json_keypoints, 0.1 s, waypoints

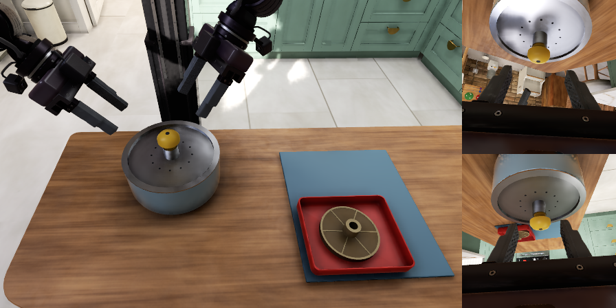R 471 -26 182, 5 64 -77, -100 8 0, 55. L 449 119 201, 29 -54 -79, 88 47 0, 70. Base. Camera 886 164 530, -67 4 -74, 4 100 2
{"right": {"points": [464.8, -102.6, 273.8, 508.3, -28.8, 181.7, 433.3, -22.7, 182.0]}, "left": {"points": [414.5, 184.4, 295.6, 489.3, 140.6, 201.2, 409.6, 97.9, 201.1]}, "base": [0.0, 0.0, 0.000]}

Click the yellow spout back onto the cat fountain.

{"done": true}
